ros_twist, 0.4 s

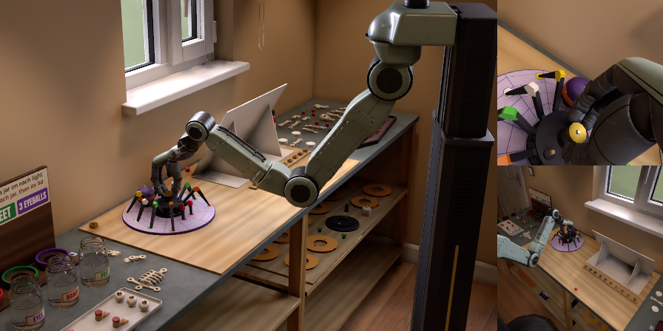R 713 -114 89, -1 0 -100, 85 -52 0, 27, tips 19 32 148, 32 78 151, 8 79 150, -13 52 67. Base. Camera 281 1857 979, 9 -92 -37, -100 -10 1

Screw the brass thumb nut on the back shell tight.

twist: {linear: {x: -0.001, y: -0.003, z: 0.000}, angular: {x: 0.00, y: 0.00, z: 1.43}}
gripper: {position: 0.027}
thumb: {thumb_x: 0.000, thumb_y: 0.002, thumb_z: 0.000}
index: {index_x: -0.002, index_y: 0.006, index_z: -0.003}
middle: {middle_x: 0.000, middle_y: 0.000, middle_z: 0.000}
ring: {ring_x: 0.000, ring_y: -0.006, ring_z: 0.027}
cmd_vel: {linear: {x: 0.000, y: 0.000}, angular: {z: 0.000}}
